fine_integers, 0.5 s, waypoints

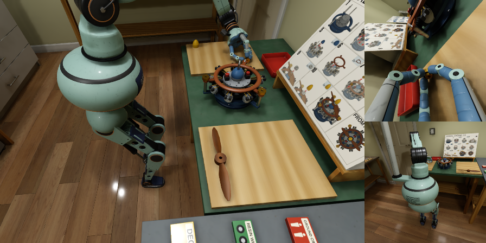R 529 46 841, 19 -92 -34, -7 33 -94, 14, tips 0 -9 143, 17 5 144, -17 7 145. Base. Camera 204 -758 1342, 2 67 -74, 100 -8 -4
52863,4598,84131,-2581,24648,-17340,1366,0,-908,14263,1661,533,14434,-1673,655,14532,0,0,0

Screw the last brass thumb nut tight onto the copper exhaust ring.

52861,4593,83678,-2573,24654,-17342,34,0,-727,14117,524,324,13904,-398,290,13918,-11,4,1
